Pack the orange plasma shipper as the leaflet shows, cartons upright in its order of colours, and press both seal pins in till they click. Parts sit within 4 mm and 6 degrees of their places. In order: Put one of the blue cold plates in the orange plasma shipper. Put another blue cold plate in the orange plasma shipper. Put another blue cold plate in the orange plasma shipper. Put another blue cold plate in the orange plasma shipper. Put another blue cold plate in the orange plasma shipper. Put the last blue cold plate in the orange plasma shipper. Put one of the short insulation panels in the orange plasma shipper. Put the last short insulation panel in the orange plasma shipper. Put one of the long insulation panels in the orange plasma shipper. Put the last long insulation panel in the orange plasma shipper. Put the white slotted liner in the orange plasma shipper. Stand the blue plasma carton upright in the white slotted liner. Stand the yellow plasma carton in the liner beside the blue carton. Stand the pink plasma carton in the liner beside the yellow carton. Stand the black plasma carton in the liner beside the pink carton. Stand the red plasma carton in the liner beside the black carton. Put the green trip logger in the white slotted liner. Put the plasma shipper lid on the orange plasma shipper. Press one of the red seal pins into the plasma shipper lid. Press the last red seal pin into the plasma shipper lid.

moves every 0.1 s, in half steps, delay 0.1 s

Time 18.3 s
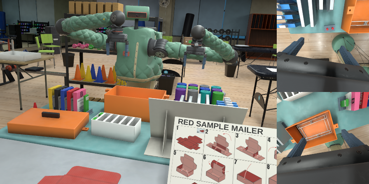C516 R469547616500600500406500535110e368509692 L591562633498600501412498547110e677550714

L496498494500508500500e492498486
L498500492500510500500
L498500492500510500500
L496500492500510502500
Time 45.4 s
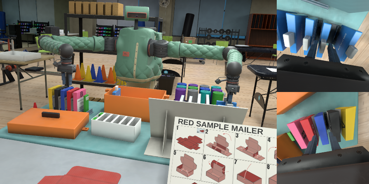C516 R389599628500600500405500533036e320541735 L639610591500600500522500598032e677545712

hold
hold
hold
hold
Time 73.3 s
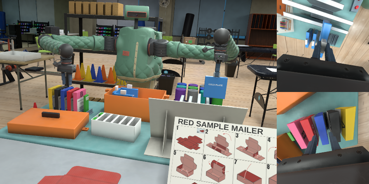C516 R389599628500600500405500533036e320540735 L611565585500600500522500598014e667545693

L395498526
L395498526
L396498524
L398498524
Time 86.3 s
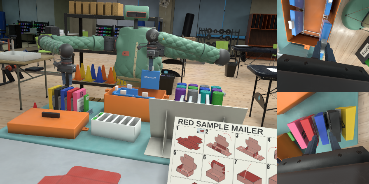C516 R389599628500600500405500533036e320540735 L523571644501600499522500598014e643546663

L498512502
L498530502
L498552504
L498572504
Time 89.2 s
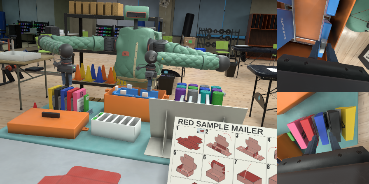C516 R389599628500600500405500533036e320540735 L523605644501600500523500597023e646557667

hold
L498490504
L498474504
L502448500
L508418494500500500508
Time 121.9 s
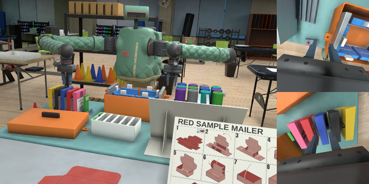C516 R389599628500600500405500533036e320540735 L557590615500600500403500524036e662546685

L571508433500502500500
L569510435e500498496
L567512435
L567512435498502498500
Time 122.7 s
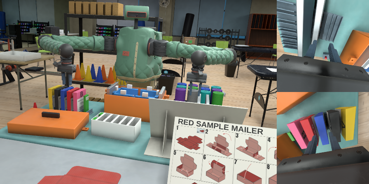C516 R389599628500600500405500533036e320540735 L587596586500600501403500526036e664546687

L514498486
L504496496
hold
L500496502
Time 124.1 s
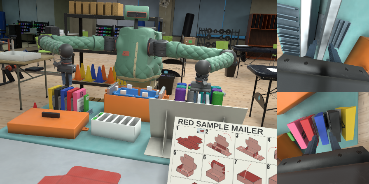C516 R389599628500600500405500533036e320540735 L592609582500600500403500526036e664549687

hold
L500496502500500500464
hold
hold
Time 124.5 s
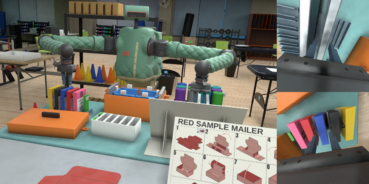C516 R389599628500600500405500533036e320540735 L592609582500600500403500526028e664549687

hold
hold
hold
L498480502
L498458502e492492486
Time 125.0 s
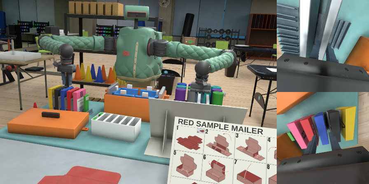C516 R389599628500600500405500533036e320540735 L592609582500600500403500526019e664549687

L490430504500504500500e490486484
L478410508500508500500
L460412511498520500500
L444424515498532500500
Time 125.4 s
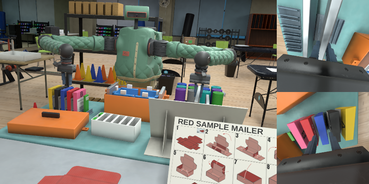C516 R389599628500600500406500533036e320540735 L587592583500600500406500534019e662546685

L434432517500536500500
L432432517500536500500
L432434517500536500500
Re506504490 L430432517500538500500e463484453
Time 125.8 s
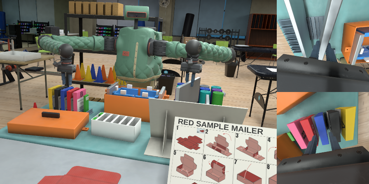C516 R389599628500600500405500533036e320540735 L575580586500600500417500555019e659544680

L430432519500538500500
L432434519500536500500
L428438519500536500500
L424444519500536500500
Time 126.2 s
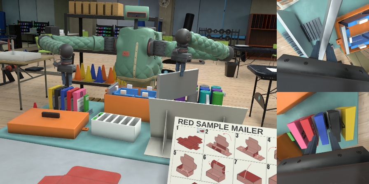C516 R389599628500600500405500533036e320540735 L559566589500600500436500577019e652541672

L418452518500538500500
L418462520500536500500e449484451
L412470522500536500500
L412480522498536500500
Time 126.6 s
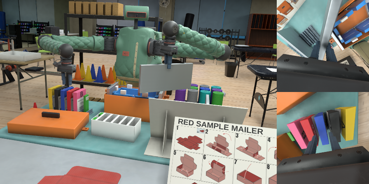C516 R389599628500600500405500533036e320540735 L541557593500600500460500592019e643537663

L410490522500538500500
L408494522500536500500e437496451
L408496522500536500500e435492453
L408494522500538502500
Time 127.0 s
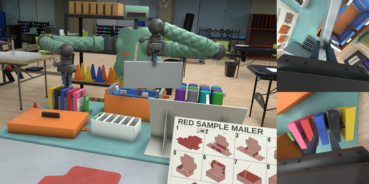C516 R389599628500600500405500533036e320540735 L519556598501600500491500600019e628535651

L408494524500538502500
L412496522500534500500
L422508520500530500500
L438518517498522500500
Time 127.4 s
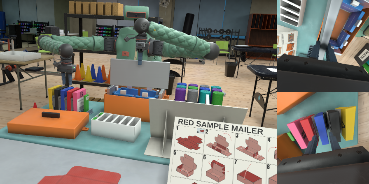C516 R389599628500600500405500533036e320540735 L502556601500600500515500599019e618535644

L464522511498512500500e466510481
L486520506e480506490
L500510502
L502502502
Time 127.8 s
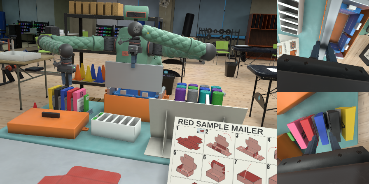C516 R389599628500600500405500533036e320540735 L495562603500600500523500597019e612536641

hold
hold
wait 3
L502494504
hold
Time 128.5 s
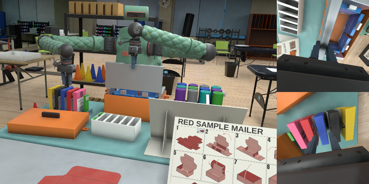C516 R388599628500600500405500533036e320540735 L495562603500600500523500597019e612536641

hold
L500496502
hold
L500500502
L500508502502500500500
L500518502
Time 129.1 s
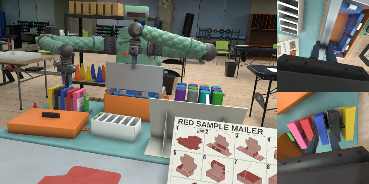C516 R388599628500600500405500533036e320540735 L496563603500600500523500597019e613536641

L500526502
L500530504
L500532504
L500528504
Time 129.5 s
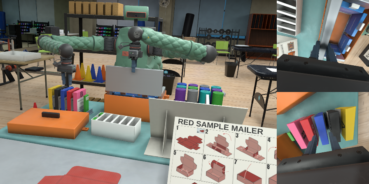C516 R388599628500600500405500533036e320540735 L496569603500600501523499597019e613539642

L500524504
L500528504
L498540504
L498552504e494522496
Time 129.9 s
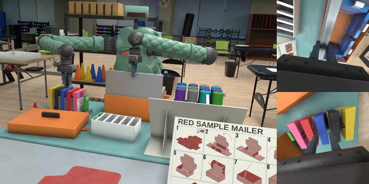C516 R389599628500600500405500533036e320540735 L496577603500600500523500597019e614544642

L500558502e496524498
L500560502e496530498
L500562502e496530498
L500554502
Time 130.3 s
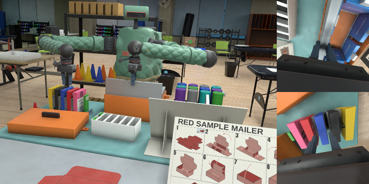C516 R388599628500600500405500533036e320540735 L496589603500600501523499597019e615548642

L500544502
L500530502
L500524504
L500518504
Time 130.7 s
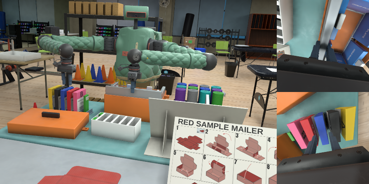C516 R389599628500600500405500533036e320540735 L496600603500600501523499597019e616552643

L500516502
L500510502
hold
hold
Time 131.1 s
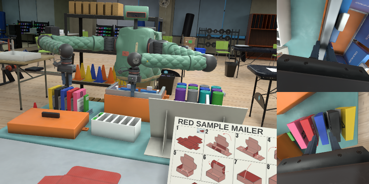C516 R389599628500600500405500533036e320540735 L496605603500600500523500597019e616554643

L500496502
hold
hold
hold
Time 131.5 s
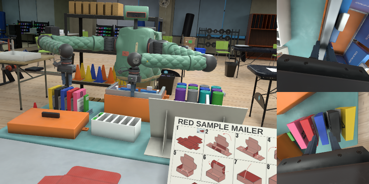C516 R389599628500600500405500533036e320540735 L496605603500600501523500597019e616554643

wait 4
L500496502500500500510
L500496502500500500507
hold
hold
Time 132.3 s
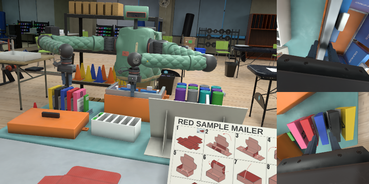C516 R389599628500600500405500533036e320540735 L496604603500600501523499597028e616554643

L500494502
L500482502
L502464502
L512438500498498500500
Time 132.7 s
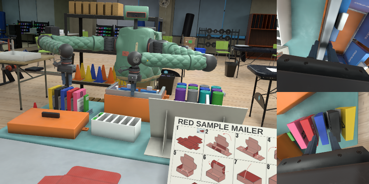C516 R389599628500600500405500533036e320540735 L496602603500600501523499597026e616553643

L528426497498492500509
L554444491500480500500
L574472485500470500500e545490527
L586490482500464500500e547494531
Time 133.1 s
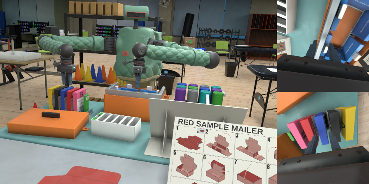C516 R388599628500600500405500533036e320540735 L505590601500600500512500599035e621549646

L586496484502464500500e547502533
L588498484502464500500e547506535
L586500484500464500500e545500535
L586502482498464498500
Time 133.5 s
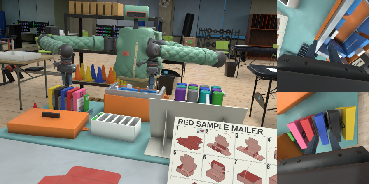C516 R389599628500600500406500533036e320540735 L524590597499600501485499599035e634548655

L584500484500464498500
L584502484500464500500
L584504484500464500500
L584506484500464500500
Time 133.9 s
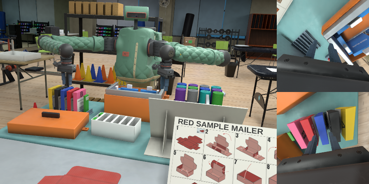C516 R389599628500600500406500533036e320540735 L543591592500600500458499591035e645548665

L586506482500464500500e529496531
L586504482498466498500
L586502484498464498500
L584506486500464500500
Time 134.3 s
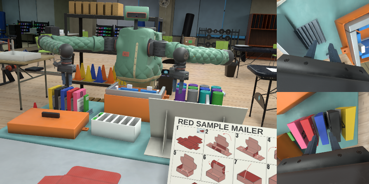C516 R389599628500600500405500533036e320540735 L563593588500600500435500576035e654547674

L586506484500464500500
L586504482500464500500
L584504482500464500500
L584506484500464498500
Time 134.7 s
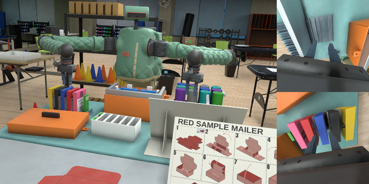C516 R389599628500600500405500533036e320541735 L582595584499600500417499555035e660548682

L580504486498466498500e510496514
L576502485498468500500
L562502489500474500500
L542502493500482498500
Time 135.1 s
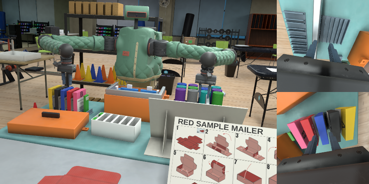C516 R389599628500600500406500533036e320540735 L600597580499600500405499531035e665547689

L524498496500490498500
L510496500500496500500
L502496502
hold
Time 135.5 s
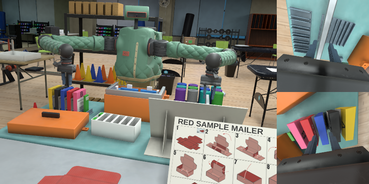C516 R389599628500600500405500533036e320540735 L604597579500600501403500526035e666547690

hold
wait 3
L496496502
hold
hold
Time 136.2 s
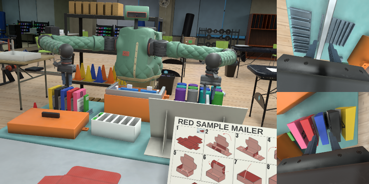C516 R389599628500600500405500533036e320540735 L604598579500600500404500526035e665547690

L500496504
L500508504
L502522502498500498500
L502536502
L500542502
